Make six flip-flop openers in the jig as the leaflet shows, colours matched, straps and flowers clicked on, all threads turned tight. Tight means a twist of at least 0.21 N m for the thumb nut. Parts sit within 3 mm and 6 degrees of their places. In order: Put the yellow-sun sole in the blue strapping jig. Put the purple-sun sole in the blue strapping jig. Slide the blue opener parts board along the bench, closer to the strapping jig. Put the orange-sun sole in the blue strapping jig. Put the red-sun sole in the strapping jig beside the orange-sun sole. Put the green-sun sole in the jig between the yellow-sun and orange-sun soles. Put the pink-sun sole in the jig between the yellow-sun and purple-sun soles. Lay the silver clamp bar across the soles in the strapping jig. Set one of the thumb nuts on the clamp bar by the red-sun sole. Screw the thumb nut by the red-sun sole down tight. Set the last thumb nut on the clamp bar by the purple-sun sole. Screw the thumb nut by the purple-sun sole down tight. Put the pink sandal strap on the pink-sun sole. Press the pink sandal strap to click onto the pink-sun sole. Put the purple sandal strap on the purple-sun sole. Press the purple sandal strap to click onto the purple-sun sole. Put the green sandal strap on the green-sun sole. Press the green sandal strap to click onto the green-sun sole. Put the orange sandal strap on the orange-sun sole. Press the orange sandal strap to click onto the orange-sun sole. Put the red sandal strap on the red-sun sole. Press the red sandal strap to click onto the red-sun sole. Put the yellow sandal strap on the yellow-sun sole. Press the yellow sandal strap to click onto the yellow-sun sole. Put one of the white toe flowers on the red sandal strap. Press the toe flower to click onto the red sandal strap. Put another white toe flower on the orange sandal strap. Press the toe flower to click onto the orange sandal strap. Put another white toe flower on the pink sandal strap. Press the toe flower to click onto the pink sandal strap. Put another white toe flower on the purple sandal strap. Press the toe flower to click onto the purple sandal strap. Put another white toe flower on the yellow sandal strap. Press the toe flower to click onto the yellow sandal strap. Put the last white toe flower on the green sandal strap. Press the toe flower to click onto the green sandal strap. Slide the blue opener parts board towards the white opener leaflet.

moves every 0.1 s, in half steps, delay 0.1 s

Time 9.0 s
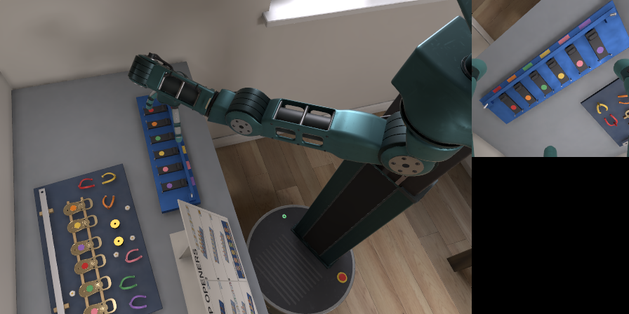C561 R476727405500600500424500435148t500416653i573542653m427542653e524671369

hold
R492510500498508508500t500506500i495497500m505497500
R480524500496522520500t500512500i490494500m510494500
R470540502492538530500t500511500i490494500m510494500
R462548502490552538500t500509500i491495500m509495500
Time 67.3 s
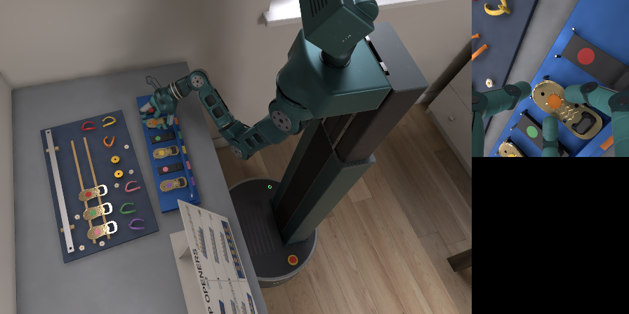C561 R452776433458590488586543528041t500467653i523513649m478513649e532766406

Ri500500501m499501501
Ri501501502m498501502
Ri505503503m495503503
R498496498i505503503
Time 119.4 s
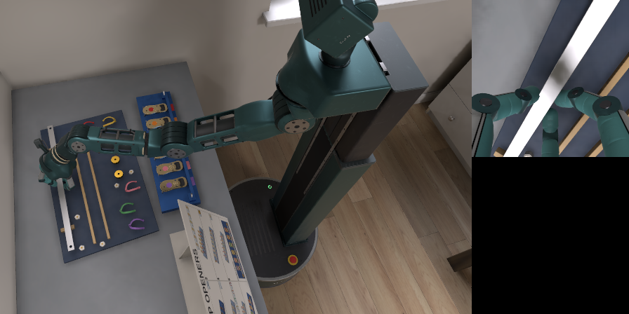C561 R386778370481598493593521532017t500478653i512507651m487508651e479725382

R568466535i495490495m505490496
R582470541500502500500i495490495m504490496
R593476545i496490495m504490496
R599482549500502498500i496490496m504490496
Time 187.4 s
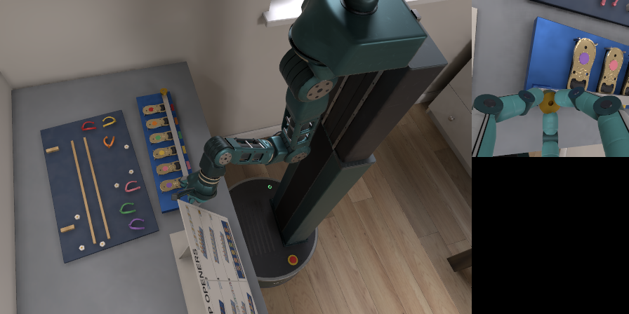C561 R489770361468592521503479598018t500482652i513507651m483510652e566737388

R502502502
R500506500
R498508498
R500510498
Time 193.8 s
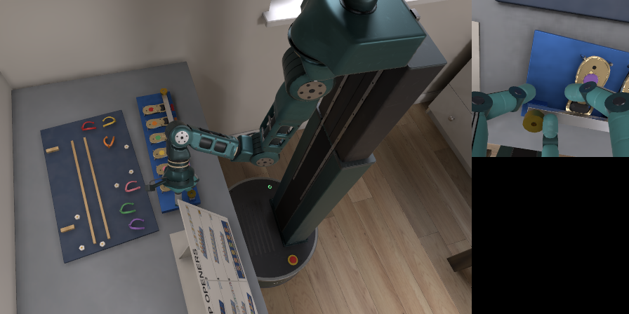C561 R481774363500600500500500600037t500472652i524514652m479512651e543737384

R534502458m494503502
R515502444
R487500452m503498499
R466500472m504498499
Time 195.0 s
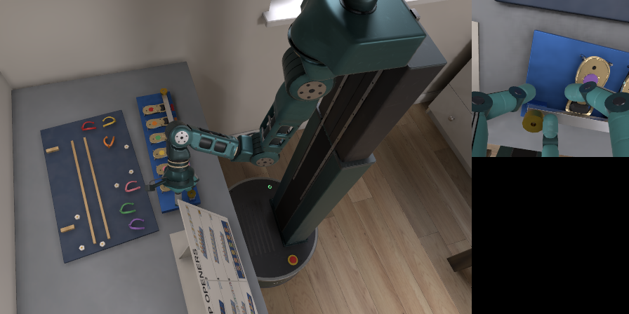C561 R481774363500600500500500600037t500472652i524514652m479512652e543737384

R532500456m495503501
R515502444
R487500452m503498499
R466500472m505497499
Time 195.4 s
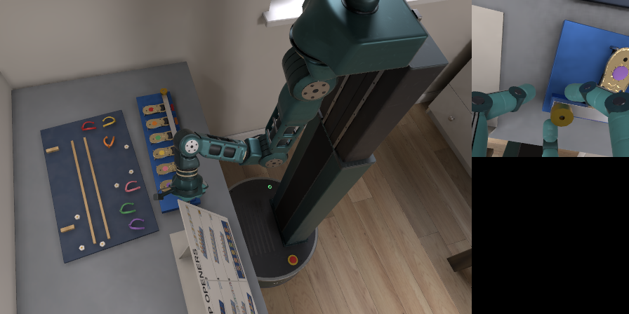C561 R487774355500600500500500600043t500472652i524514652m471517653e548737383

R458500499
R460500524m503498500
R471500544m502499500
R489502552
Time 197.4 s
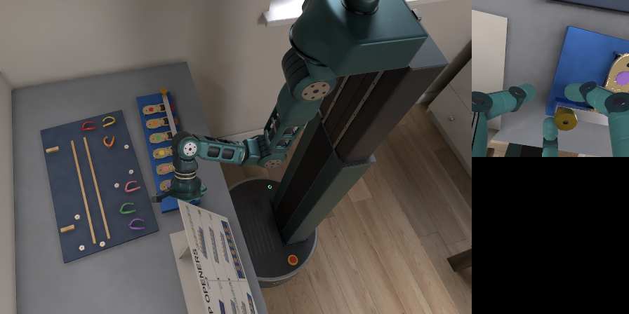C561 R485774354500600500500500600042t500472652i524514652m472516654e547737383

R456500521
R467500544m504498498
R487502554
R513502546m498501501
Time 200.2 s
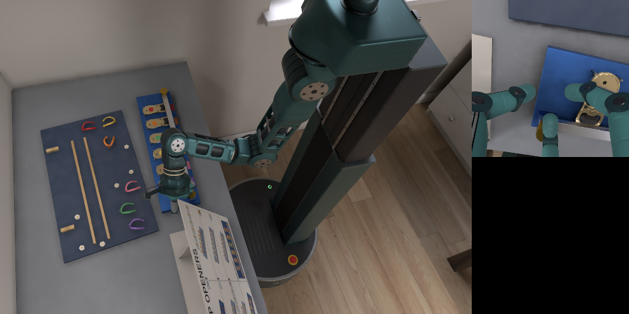C561 R478774359500600500500500600036t500472652i524514652m480512651e541736382

R532500526m497502501
R542498501
R542500478m497501500
R530502458
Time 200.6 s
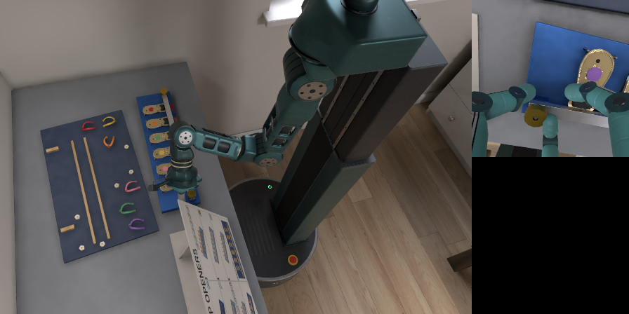C561 R483774363499600500500500600038t500472652i524514652m477513652e546737384

R515500444
R487498450
R466500468m506496499
R454500497m506497499
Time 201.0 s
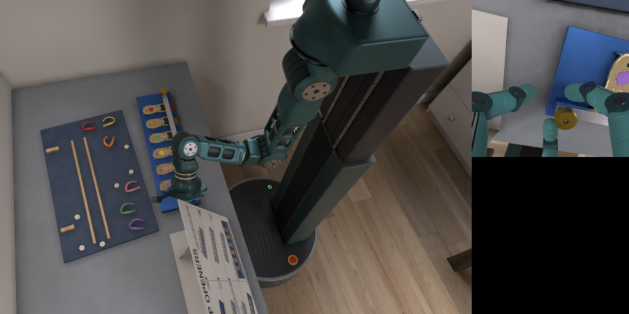C561 R485774354500600500500500600042t500472652i524514652m472516653e547737383

R456500523
R465498544m505497499
R477500562
R507504552
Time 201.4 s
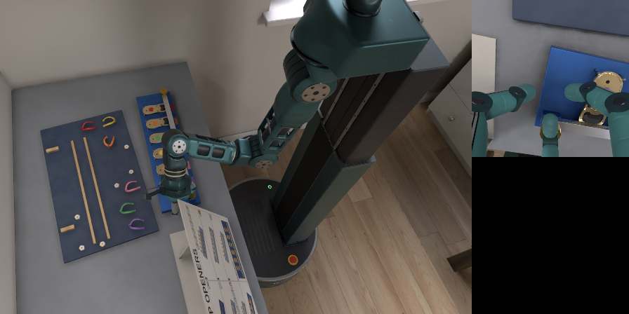C561 R478774358500600500501500600036t500472652i524514652m480512651e541736382

R530502530m498501501
R544500501m497502500
R546500481m497502500
R538500486
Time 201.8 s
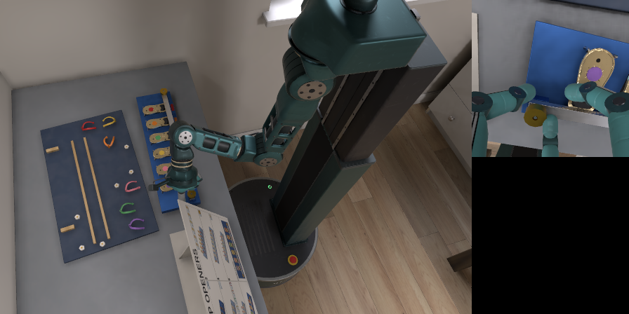C561 R484774363499600500500500600038t500472652i524514652m477513652e546737384

R532500494m499500500
R516500500
hold
R500500502
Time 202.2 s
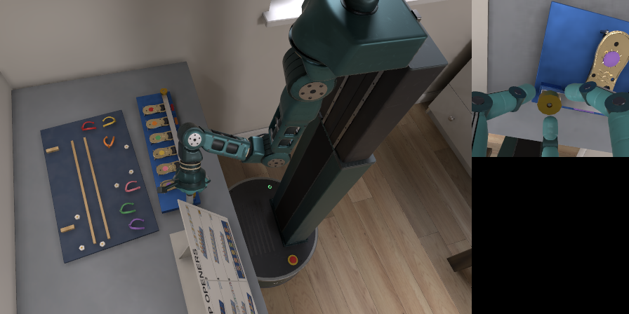C561 R489774362500600500500500600040t500472652i524514652m475515652e551738384

hold
R500500502500498500500t500502500i499499500m502499500
R500502500500490500500t500502499i497498499m503498499
R500502500500484500500t500507497i490494496m509495496
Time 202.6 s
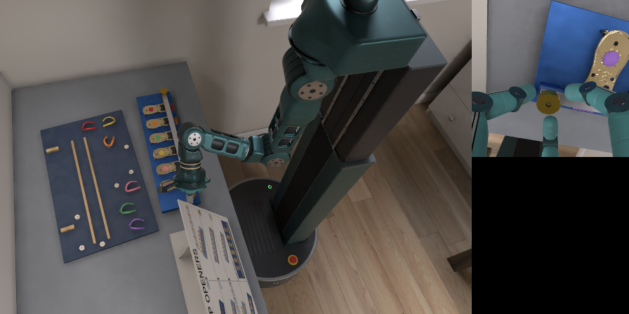C561 R489774362500600500498500600038t500473652i524514652m476514652e551738384

R500502500500488500500t500504500i497498500m503498500
R500500500500494498500t500507501i495497501m505497501
Rt500507502i494496502m506497502
R500500500500500500500t500502501i491495501m508495501
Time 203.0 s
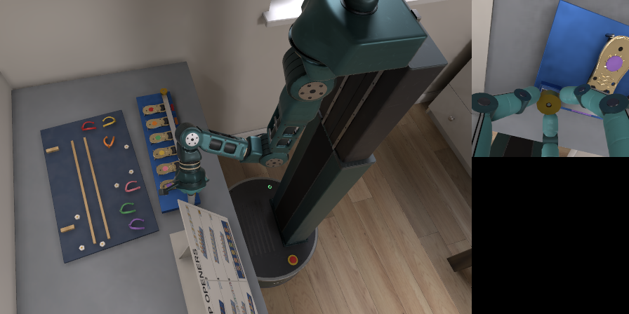C561 R489775362500600500491500600025t500479652i518510652m481511652e550737384

Rt500504498i496498498m504498498
Rt500514492i485491489m515491490
Rt500523487i474485480m525485481
R500500500500504500500t500525485i471483478m528484479
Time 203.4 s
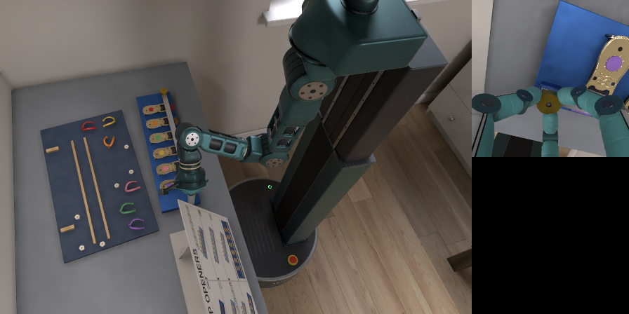C561 R489775362500600500491500600021t500480652i515509652m484509652e550737384

R500498500500520500500t500525486i473484479m527484480
R500498500500536500500i473484480m527484481
R500498500500546500500t500524487m527484481
R500498500500550500500m527484481
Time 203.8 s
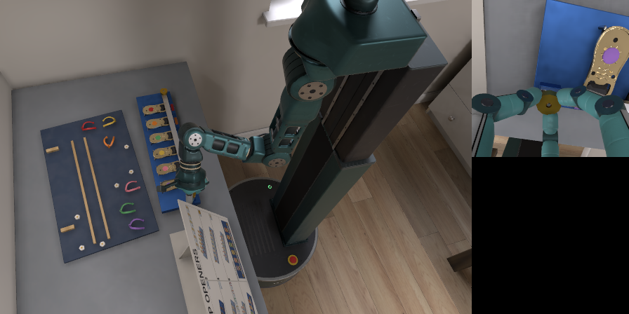C561 R489775362501600500508500600020t500480652i514508651m484509651e552738384

R500498500500550502500
R498498500500550502500
R498498500502550500500
R498498500502550500500
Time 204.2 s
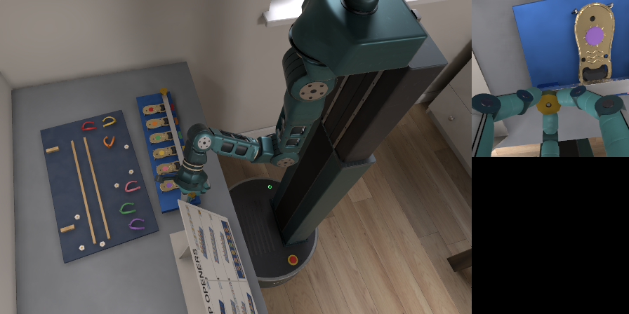C561 R489775363501600500542500591020t500480652i514508651m484509651e558738384

R498498500500550502500
R496500500500550502500
R496500502502552500500i473483480m526483481
R498498504502548500500i472482480m526483481
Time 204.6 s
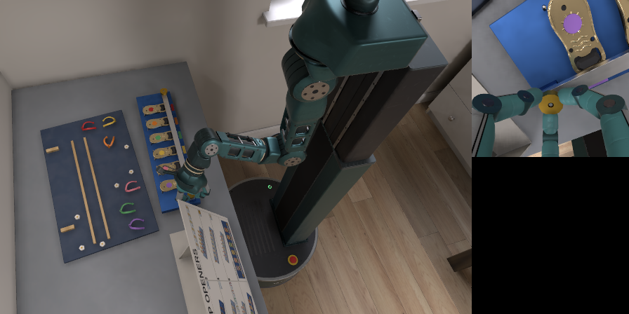C561 R489775362500600500570500572020t500482651i516509651m484509651e563737385

R500500504500532500500i472482479m527483480
Rt500521488i474484481m529482480
Ri475484481m529482479
Ri475485481m530482479
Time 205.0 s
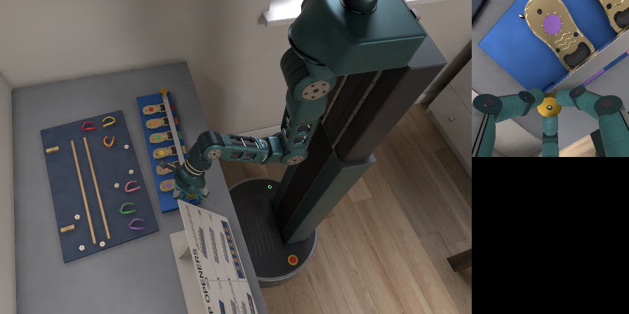C561 R489775363500600500581500558019t500483651i514508651m482511652e564737386

Rt500516492i480488487m523485486
Rt500506497i493496496m508495496
Rt500499500i501500500m500500501
Rt500499500m499500500
Rt500498500i501501500m499501500
Rt500498499i501501499m499501499
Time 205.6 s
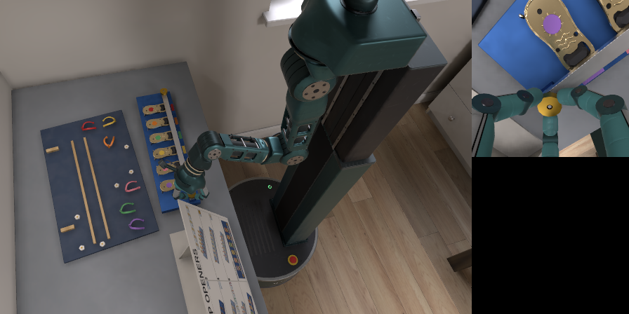C561 R489775362500600500582500558023t500481651i516509652m480511653e564737386

Rt500495500i505503500m496502500
Rt500493500i507504500
Rt500495501i507504501
Ri504502501
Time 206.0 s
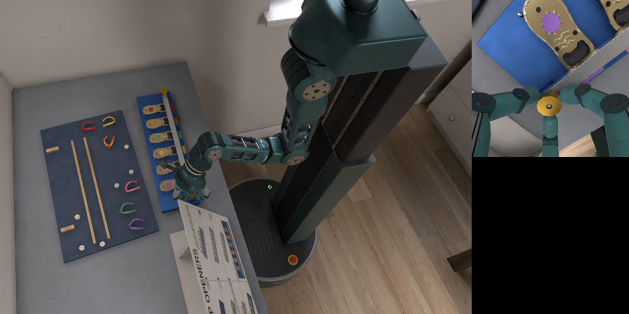C561 R489775363500600500582500558032t500476651i520511651m477513652e565737386

Rt500499501
hold
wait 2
R500500500500484500500t500502499i498499499m502499499
R500500500500466500500t500505499i494496498m507496498
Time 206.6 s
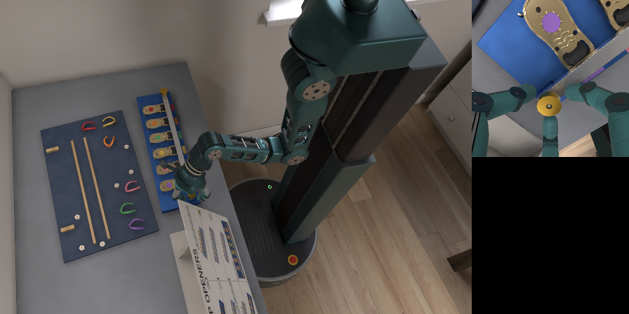C561 R489775362500600500582500558038t500473652i524514652m476514652e565737386

R500498498500448500500t500501500i499499500m502499500
R500498498500434500500t500503499i495497498m505497498
R500500500500426500500t500498501i502501501m497502501
R498500500500426500500t500498501
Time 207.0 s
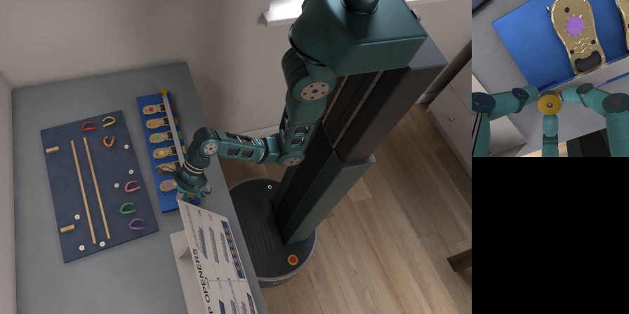C561 R489774362500600500557500582030t500476652i520512651m480511651e561737385

R498500500500428500500i503502502
R500500500500434500500
R500500498500448500500
R500500498500464498500t500503500i498499500m502499500
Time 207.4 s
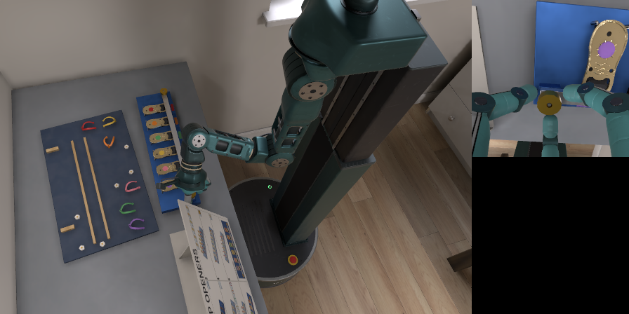C561 R489775362499600500509500600035t500474653i522513652m478513652e554738384

R500498500500480498500t500509500i493496500m507496500
Rt500512500i489494500m510494500
Rt500511500i489494500m510494500
Rt500505497i495497497m505497497
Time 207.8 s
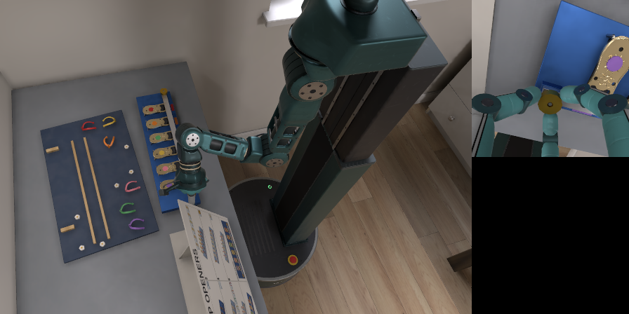C561 R489774362500600500491500600024t500480653i517510653m482510653e550738384

Rt500514491i483490488m517490489
R498504502500504500500t500523485i473484479m527485480
R498500500500520500500t500519489i478487485m521488486
R500498500500538500500t500520490i477487485m522487485
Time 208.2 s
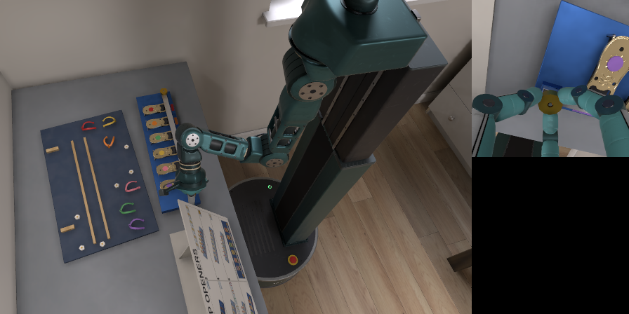C561 R489775362500600500492500600021t500481652i516509652m484509652e550738384

R500498502500546500500t500522488i475485482m525485482
R500498502500548500500t500524486i473484479m528483479
R502498500500550500500t500523487i473484480m529483479
R504498500500552502500i474485481m529483479
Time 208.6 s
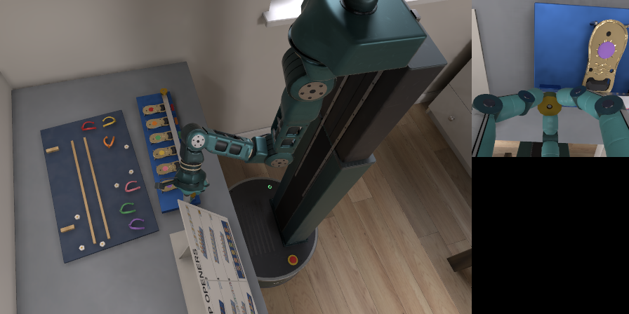C561 R489775362500600500521500598020t500482651i514508651m482510652e555738384

R504498500500552502500m530482479
R504498500500552500500
R502498498500552502500
R498498498500552502500
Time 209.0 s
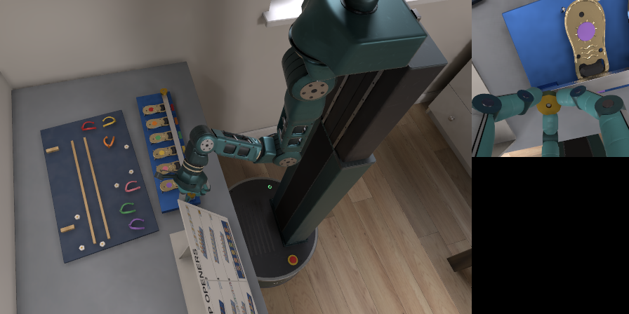C561 R489775362501600500553500585020t500480652i514508651m484509651e560737385

R498498500500552500500
R498498504500548500500i471484480m526484481
R500498504500532502500
hold
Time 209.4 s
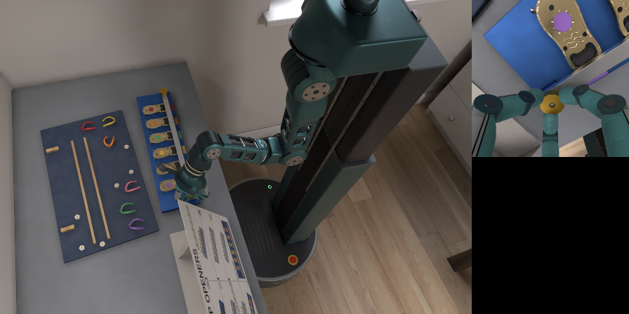C561 R489774362500600500578500562020t500483651i516509651m484509651e564737386

Rt500521488m529483479
hold
Rt500516492i479488487m523486486
Rt500505497i492496496m508495496
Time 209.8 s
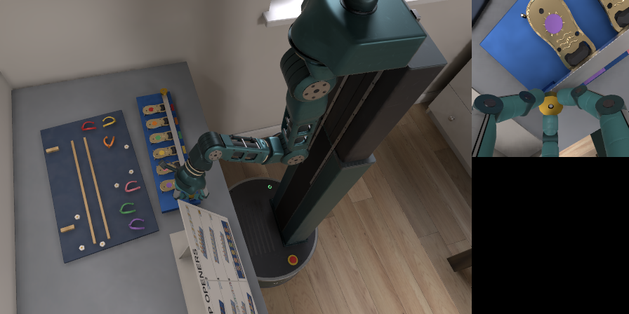C561 R489774362499600500581500558019t500484651i515509651m482510651e565737386

Rt500499500i501500500m500500501
Rt500499500m499500500
Rt500499500i501501500m499501500
Rt500499499i501501499m498501499
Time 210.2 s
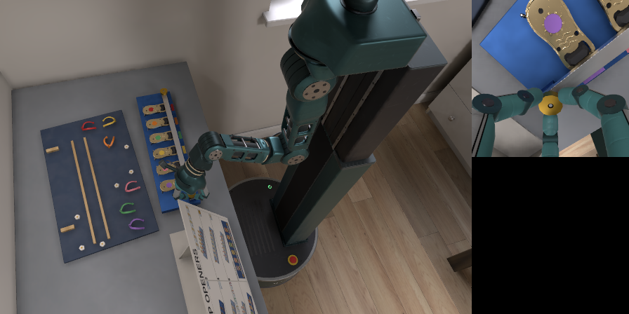C561 R489774362499600500582501558024t500481652i517510652m481511652e565737386

Rt500494500i505503500m495503500
Rt500492500i506503500m496502500
R500500500
Rt500497501
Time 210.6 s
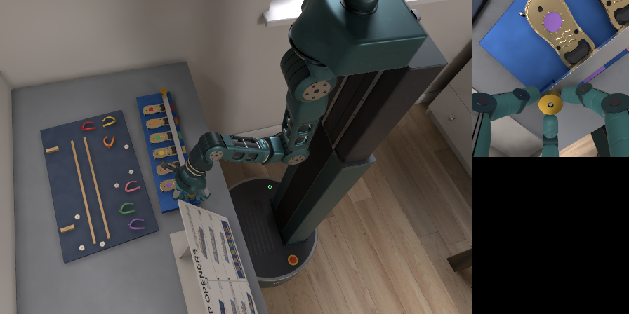C561 R489774362499600500582500558033t500476652i521512652m477513652e565737387

hold
Ri500500501
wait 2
R488480504500498498500t500496500i504502500m496502501
R470460506500492496500
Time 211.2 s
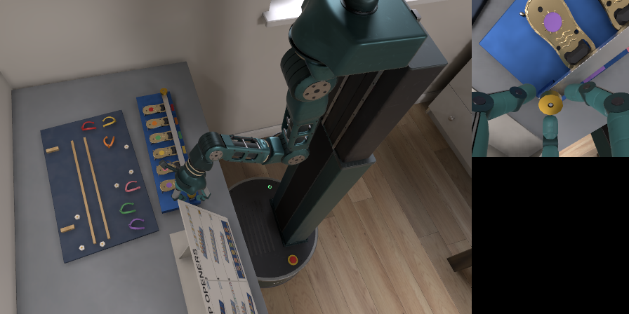C561 R489774362499600500582500558038t500473653i524514653m477514652e565737387

R440456511500472494500
R416464515500452490500m498501500
R400474519502440488500
R396484521502436486500
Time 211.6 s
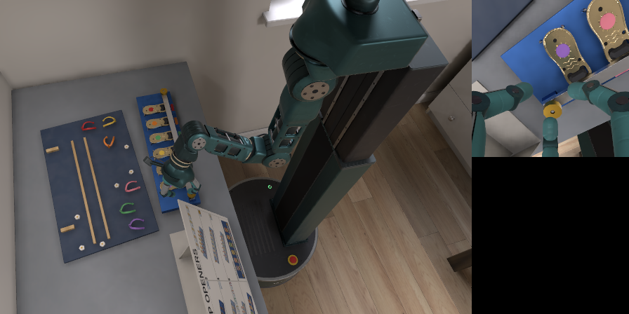C561 R478767364504600500570497572046t500469653i527516653m473516653e547737383

R396496523500434486500
R398502521500434486500
R404512519500438488500
R414522515500442490500
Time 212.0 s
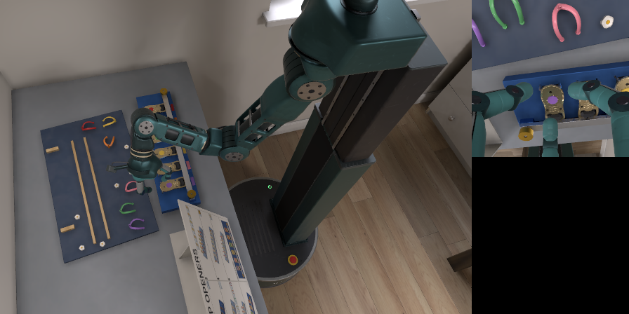C561 R457765369513599505528491596047t500469653i527516653m472516653e516728384

R434532511500456492500
R456536507500472496500
R478530506500486498500
R492514502
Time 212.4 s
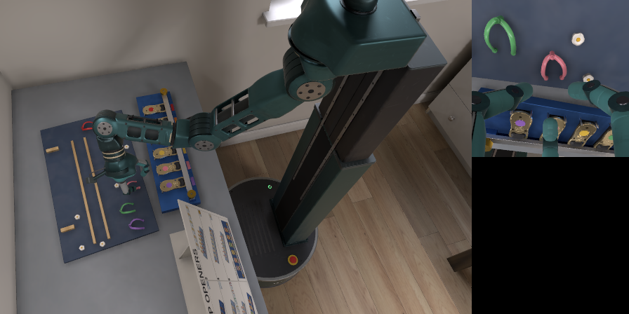C561 R442771371517598510495490599047t500469653i527516653m472516653e498716384

hold
R502500500500500502500
hold
R500500500
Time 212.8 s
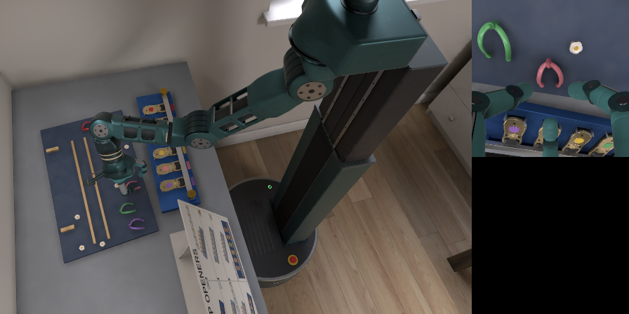C561 R441773372516598511493491599047t500469653i527516653m472516653e496714384

hold
R502512500
R504530502
R504538502
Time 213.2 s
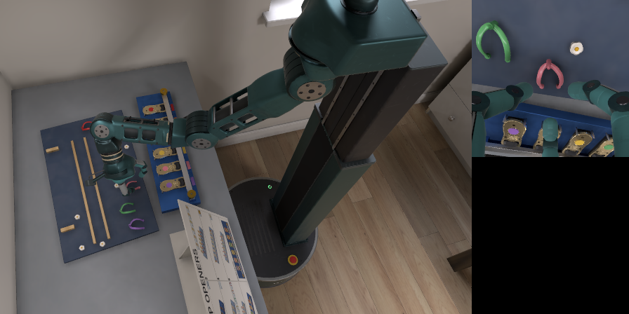C561 R441774372516598510493491599047t500469653i527516653m472516653e496714384

R502534502
R502522500500502502500
R502510500
hold
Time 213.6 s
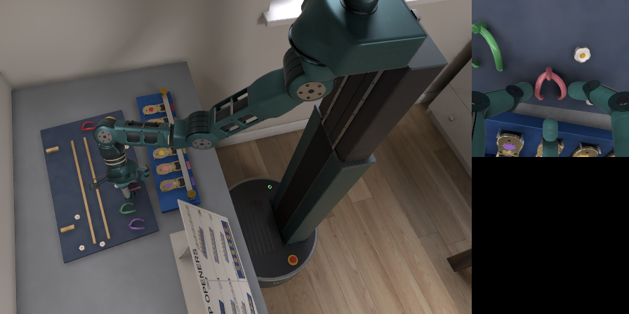C561 R442780372516598510494490599047t500469653i527516653m472516653e497715384

Rt500501500i499499500m501499500
Rt500505500i495497500m505497500
hold
Rt500505500i495497500m505497500
Rt500502499i498499499m502499499
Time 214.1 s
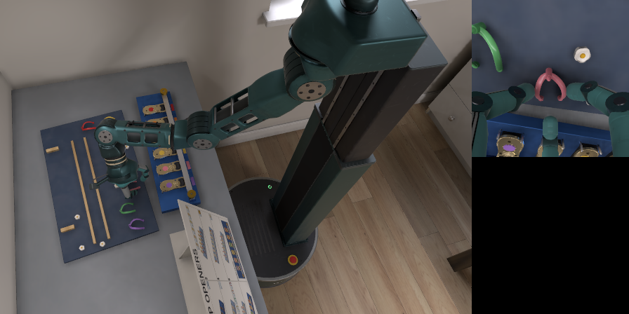C561 R442780372516598510494491599040t500472653i525514653m476514653e497715384

Rt500504498i495497497m504498498
hold
Rt500505499i494497498m503498499
hold
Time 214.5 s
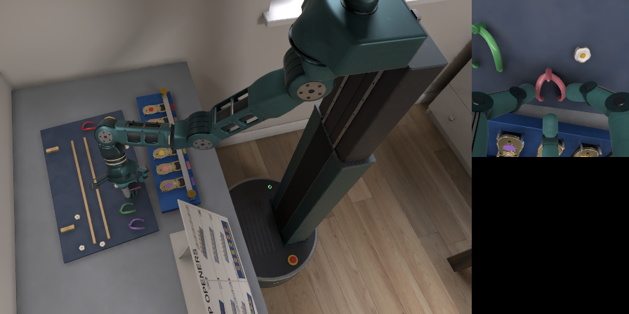C561 R442780372516598510494491599036t500472652i524514652m480512651e497715384

hold
hold
hold
R500494500e498492500
R500478500e498476500
